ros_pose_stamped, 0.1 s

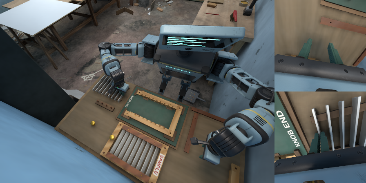R 424 -328 902, 0 0 -100, -5 -100 1, 4. L 617 243 1006, 1 0 -100, -100 5 -1, 45. Base. Camera 811 25 1675, -48 -28 -83, -42 91 -6
right_pose: {position: {x: 0.4243, y: -0.3281, z: 0.9017}, orientation: {x: 1.000, y: -0.025, z: -0.001, w: 0.003}}
right_gripper: {position: 0.0038}
left_pose: {position: {x: 0.6174, y: 0.2433, z: 1.0065}, orientation: {x: -0.687, y: 0.726, z: -0.002, w: 0.002}}
left_gripper: {position: 0.0453}
base: {forward: 0.0000, left: 0.0000, turn_left: 0.000}

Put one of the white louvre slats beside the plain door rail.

right_pose: {position: {x: 0.4243, y: -0.3281, z: 0.9056}, orientation: {x: 1.000, y: -0.025, z: -0.001, w: 0.003}}
right_gripper: {position: 0.0000}
base: {forward: 0.0001, left: -0.0001, turn_left: 0.000}
